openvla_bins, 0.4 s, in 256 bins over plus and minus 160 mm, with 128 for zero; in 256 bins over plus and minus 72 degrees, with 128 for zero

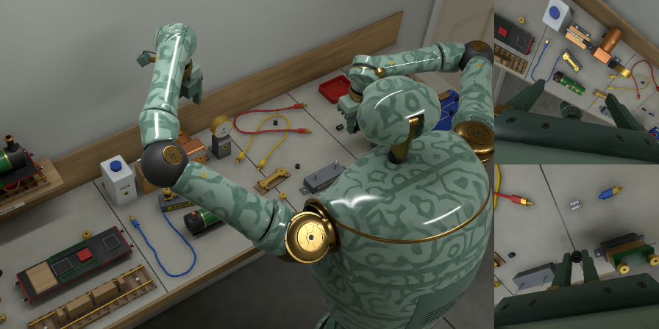R 304 -105 1831, -2 66 75, 89 -33 31, 19. L -158 -123 1526, -2 66 75, 60 -59 54, 110. Base. Camera 1380, 2 -66 -75

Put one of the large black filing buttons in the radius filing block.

87 153 84 128 127 127 0 128 128 128 128 128 128 255 128 128 128
